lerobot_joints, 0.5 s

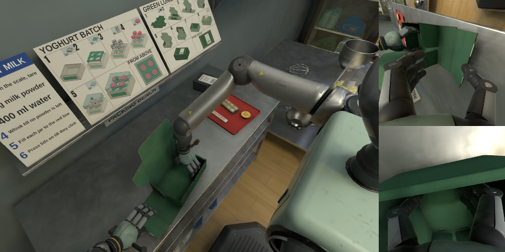R joints 95 6 -127 85 -54 9 -12, 521 -35 20, -1 0 -100, -100 -2 1, 76, tips 0 -47 145, 23 47 147, 0 47 147, -23 47 146. L joints 78 74 -109 102 -30 33 40, 469 261 88, 11 -77 -63, -8 62 -78, 74, tips 0 50 145, 23 -42 147, 0 -41 147, -23 -42 147. Torso joints 762. Base. Camera 174 314 886, 44 -49 -76, -77 -63 -4
{"right_j1.pos": 95.0, "right_j2.pos": 6.1, "right_j3.pos": -127.2, "right_j4.pos": 84.6, "right_j5.pos": -54.0, "right_j6.pos": 8.9, "right_j7.pos": -11.6, "right_grip.pos": 61, "right_thumb_x.pos": 0.0, "right_thumb_y.pos": -47.4, "right_thumb_z.pos": 144.7, "right_index_x.pos": 23.0, "right_index_y.pos": 46.5, "right_index_z.pos": 146.6, "right_middle_x.pos": 0.0, "right_middle_y.pos": 46.7, "right_middle_z.pos": 146.6, "right_ring_x.pos": -23.0, "right_ring_y.pos": 46.6, "right_ring_z.pos": 146.5, "left_j1.pos": 78.1, "left_j2.pos": 74.2, "left_j3.pos": -109.1, "left_j4.pos": 101.6, "left_j5.pos": -29.8, "left_j6.pos": 32.8, "left_j7.pos": 40.3, "left_grip.pos": 59, "left_thumb_x.pos": 0.0, "left_thumb_y.pos": 50.5, "left_thumb_z.pos": 145.0, "left_index_x.pos": 23.0, "left_index_y.pos": -41.7, "left_index_z.pos": 146.8, "left_middle_x.pos": 0.0, "left_middle_y.pos": -41.2, "left_middle_z.pos": 147.0, "left_ring_x.pos": -23.0, "left_ring_y.pos": -41.6, "left_ring_z.pos": 146.9, "t1.pos": 762.2, "forward.pos": 0.0, "left.pos": 0.0, "turn_left.pos": 0.0}

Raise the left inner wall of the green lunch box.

{"right_j1.pos": 93.8, "right_j2.pos": 5.8, "right_j3.pos": -127.8, "right_j4.pos": 84.1, "right_j5.pos": -53.1, "right_j6.pos": 7.2, "right_j7.pos": -11.3, "right_grip.pos": 63, "right_thumb_x.pos": 0.0, "right_thumb_y.pos": -53.2, "right_thumb_z.pos": 145.0, "right_index_x.pos": 23.0, "right_index_y.pos": 47.7, "right_index_z.pos": 147.5, "right_middle_x.pos": 0.0, "right_middle_y.pos": 44.1, "right_middle_z.pos": 147.0, "right_ring_x.pos": -23.0, "right_ring_y.pos": 47.2, "right_ring_z.pos": 147.1, "left_j1.pos": 81.4, "left_j2.pos": 70.1, "left_j3.pos": -110.1, "left_j4.pos": 107.0, "left_j5.pos": -26.9, "left_j6.pos": 27.1, "left_j7.pos": 48.1, "left_grip.pos": 39, "left_thumb_x.pos": 0.0, "left_thumb_y.pos": 32.5, "left_thumb_z.pos": 144.2, "left_index_x.pos": 23.0, "left_index_y.pos": -33.2, "left_index_z.pos": 145.8, "left_middle_x.pos": 0.0, "left_middle_y.pos": -32.8, "left_middle_z.pos": 146.0, "left_ring_x.pos": -23.0, "left_ring_y.pos": -33.2, "left_ring_z.pos": 145.9, "t1.pos": 757.3, "forward.pos": -0.1, "left.pos": 0.0, "turn_left.pos": 0.0}
